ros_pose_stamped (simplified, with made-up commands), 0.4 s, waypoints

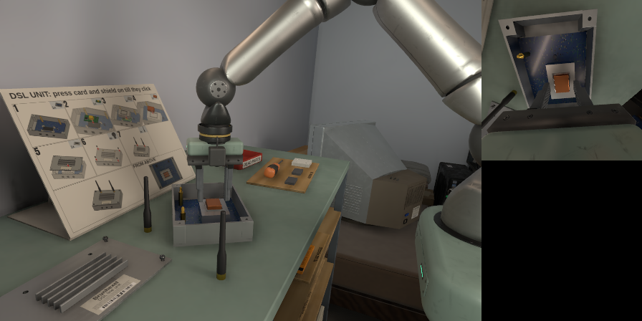R 542 87 58, 0 0 -100, -80 -60 0, 46. Base. Camera 228 651 322, 39 -88 -28, -91 -42 4
pose: {position: {x: 0.5415, y: 0.0866, z: 0.0584}, orientation: {x: 0.895, y: -0.445, z: 0.000, w: 0.000}}
gripper: {position: 0.0461}
base: {forward: 0.0000, left: 0.0000, turn_left: 0.000}

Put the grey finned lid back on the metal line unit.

pose: {position: {x: 0.5488, y: 0.1209, z: 0.1306}, orientation: {x: 0.880, y: -0.476, z: 0.001, w: 0.000}}
gripper: {position: 0.0681}
